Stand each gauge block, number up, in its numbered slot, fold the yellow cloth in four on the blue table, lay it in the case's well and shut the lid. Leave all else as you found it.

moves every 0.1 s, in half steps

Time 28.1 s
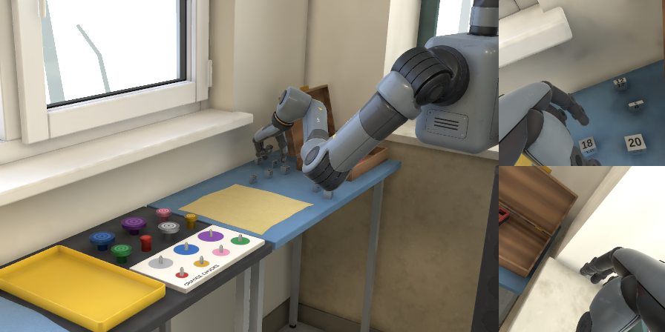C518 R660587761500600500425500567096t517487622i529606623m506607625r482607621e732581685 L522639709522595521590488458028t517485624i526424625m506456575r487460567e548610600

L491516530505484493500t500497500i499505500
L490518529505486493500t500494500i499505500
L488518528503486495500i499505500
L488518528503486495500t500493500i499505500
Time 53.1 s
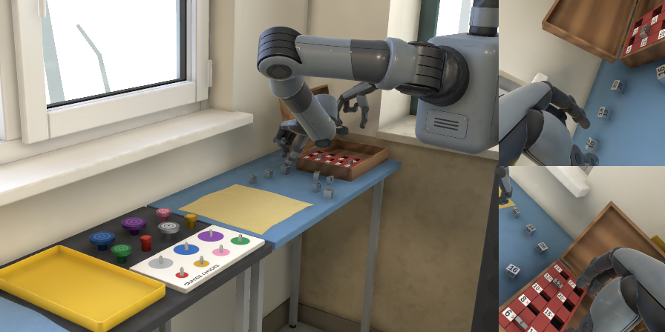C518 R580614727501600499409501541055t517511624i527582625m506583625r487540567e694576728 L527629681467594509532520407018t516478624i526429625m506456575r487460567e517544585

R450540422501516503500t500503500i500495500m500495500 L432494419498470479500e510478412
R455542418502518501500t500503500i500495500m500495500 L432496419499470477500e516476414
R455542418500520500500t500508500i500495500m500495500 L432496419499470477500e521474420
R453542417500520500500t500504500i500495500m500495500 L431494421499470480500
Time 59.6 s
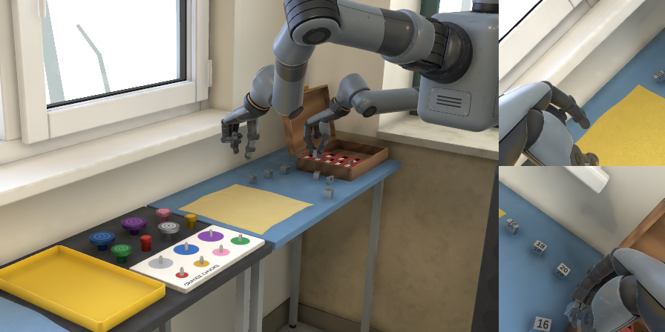C518 R555631719500600496420503560008t516534623i525559625m506559624r487541558e663585723 L497615643499600500574501433018t516478624i526429625m506456575r487460567e528521549

R493490605494490498500
R488502601495492497500
R489518575498494499500
R494528540
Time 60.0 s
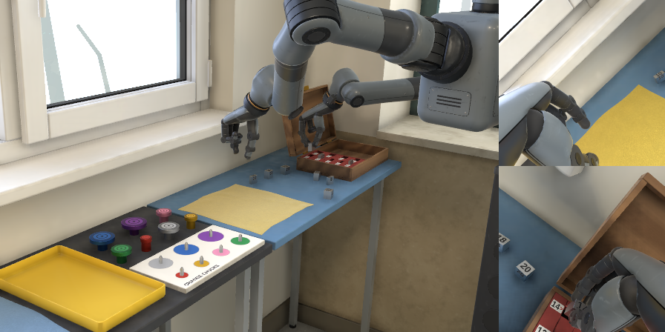C518 R552633737502600493417506555008t516534623i525559625m506559624r487542557e663579727 L497615643499600500574501433018t516478624i526429625m506456575r487460567e528521549

R500524514500500500500
hold
hold
hold
R500500500
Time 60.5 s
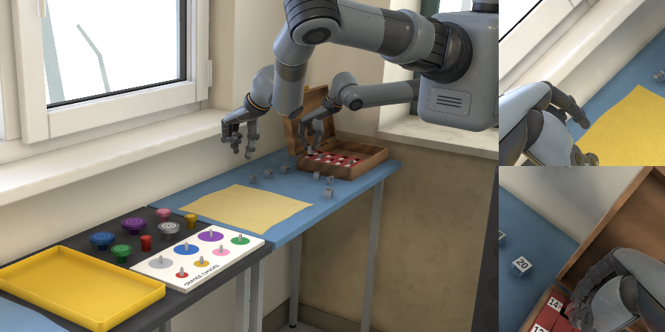C518 R552635738502600493417506555008t516534623i525559625m506559624r487542557e663579727 L497615643499600500574501433018t516478624i526429625m506456575r487460567e528521549

R498502499496500502500
R498504496493502503500
R499506497496502502500
R501506498
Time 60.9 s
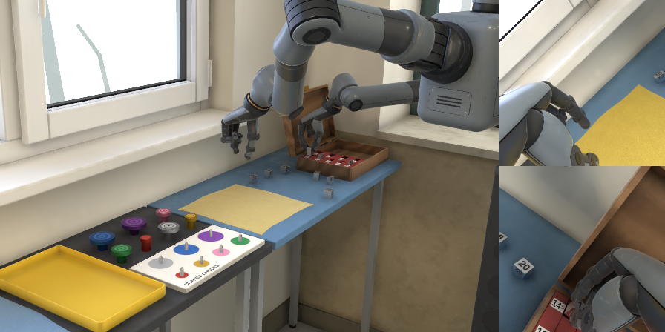C518 R552636738500599490417506556008t516534623i525559625m506559624r487542557e663580726 L497615643499600500574501433018t516478624i526429625m506456575r487460567e528521549

R499506502
R499504504
R501504503505500503500t504524490r500501499
R502506497511500505500
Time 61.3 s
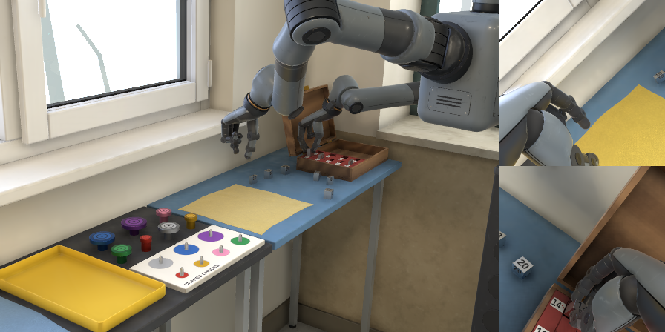C518 R552637738499600491417505556008t516534623i525559625m506559624r486542557e663581726 L497615643499600500574501433018t516478624i526429625m506456575r487460567e528521549

R503508495513500506500
R502508494510500507500
R501506496507500505500
hold
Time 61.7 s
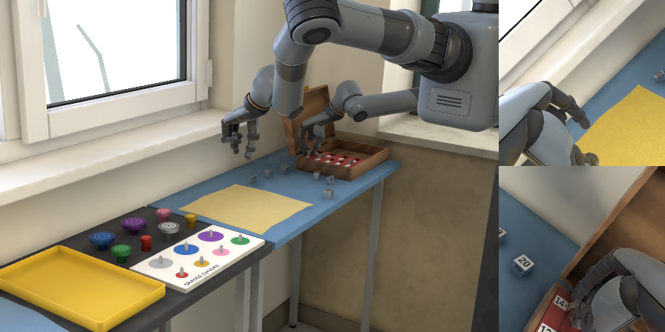C518 R552638737495600498417497556008t516534623i525559625m506559624r486543556e665583724 L497615643499600500574501433018t516478624i526429625m506456575r487460567e528521549

hold
Rt504520492i499488495m500491496
Rt501509497i500495498m500496498
Rt500499500i500501500m500501500
R500500500
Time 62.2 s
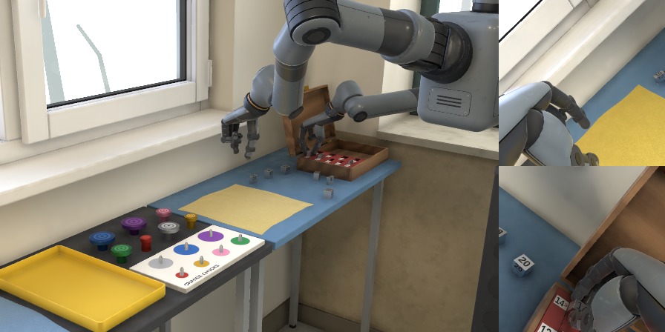C518 R552639737495600499417497556010t516533623i525560625m506560624r486543556e665583724 L497615643499600500574501433018t516478624i526429625m506456575r487460567e528521549

Rt500499500i500502500m500502500
Rt500499500i500502500m500502500
Rt500496500i500505500m500504500r500500501
Rt500495500r500499505
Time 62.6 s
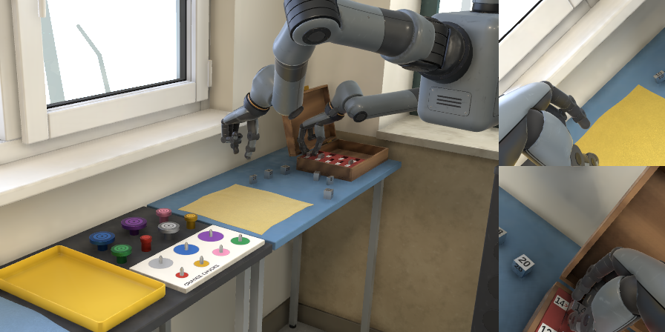C518 R552639737495600499417497556016t516531623i525563625m506563624r486543556e665583724 L497615643499600500574501433018t516478624i526429625m506456575r487460567e528521549

Rt500497500
Rm500502500r500499505
Rm500502500r500499505
Rm500503501r500499504
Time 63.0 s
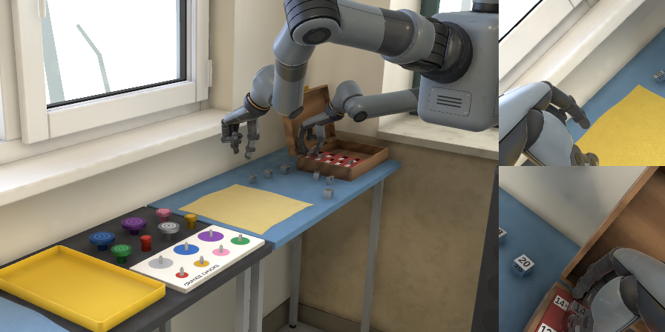C518 R552638737495600499417497556021t516528623i525566625m506564624r487542563e665583724 L497615643499600500574501433018t516478624i526429625m506456575r487460567e528521549

Rr500499504
hold
R500498500
R503484499
